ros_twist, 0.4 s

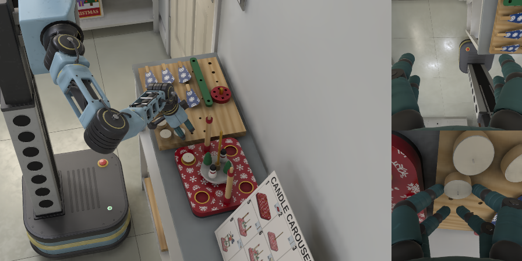R 413 -257 53, 36 10 -93, -28 96 0, 36, tips 19 -24 131, 19 28 131, -19 7 131, -19 -18 131. L 402 254 320, 0 0 -100, 0 -100 0, 112, tips 19 66 131, 19 -66 131, -19 -66 131, -19 66 131. Base. Camera 125 -1450 1475, 17 63 -76, 97 -22 4

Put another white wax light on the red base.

right_twist: {linear: {x: 0.000, y: 0.000, z: 0.000}, angular: {x: 0.00, y: 0.00, z: 0.00}}
right_gripper: {position: 0.017}
right_thumb: {thumb_x: 0.000, thumb_y: 0.024, thumb_z: -0.007}
right_index: {index_x: 0.000, index_y: -0.034, index_z: -0.007}
right_middle: {middle_x: 0.000, middle_y: -0.030, middle_z: -0.016}
right_ring: {ring_x: 0.000, ring_y: 0.035, ring_z: -0.013}
left_twist: {linear: {x: 0.000, y: 0.000, z: 0.000}, angular: {x: 0.00, y: 0.00, z: 0.00}}
left_gripper: {position: 0.112}
left_thumb: {thumb_x: 0.000, thumb_y: 0.000, thumb_z: 0.000}
left_index: {index_x: 0.000, index_y: 0.000, index_z: 0.000}
left_middle: {middle_x: 0.000, middle_y: 0.000, middle_z: 0.000}
left_ring: {ring_x: 0.000, ring_y: 0.000, ring_z: 0.000}
cmd_vel: {linear: {x: 0.000, y: 0.000}, angular: {z: 0.000}}
